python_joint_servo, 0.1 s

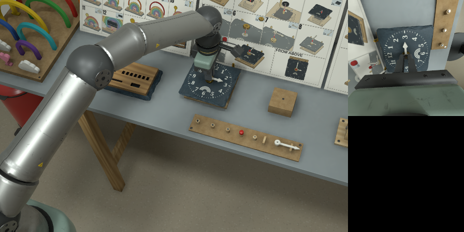R joints 20 59 -7 57 7 65 64, 669 -273 87, 0 0 -100, -100 1 0, 10. Torso joints 513. Camera -97 -570 1150, 47 27 -84, 37 -93 -9
arm.servo_j([0.349, 1.026, -0.130, 0.987, 0.121, 1.137, 1.115])
arm.gripper.move(0.010)
torso.move(0.513)

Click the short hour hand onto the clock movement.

arm.servo_j([0.349, 1.024, -0.131, 0.988, 0.121, 1.138, 1.115])
arm.gripper.move(0.022)
